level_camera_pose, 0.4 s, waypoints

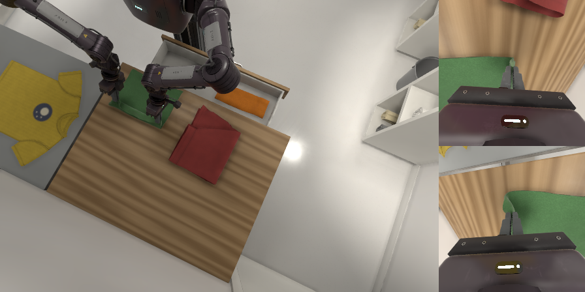R -467 1096 439, -18 91 -38, 38 42 82, 3. L -271 1105 339, -18 91 -38, -38 -42 -82, 4. Base. Camera 2011, 0 98 19, 100 0 0
R383774360482591462538542582003 L432776335482591462462458418004 B500500500

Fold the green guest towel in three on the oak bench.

R386780365473576441532565569001 L434781339473576441468435431003
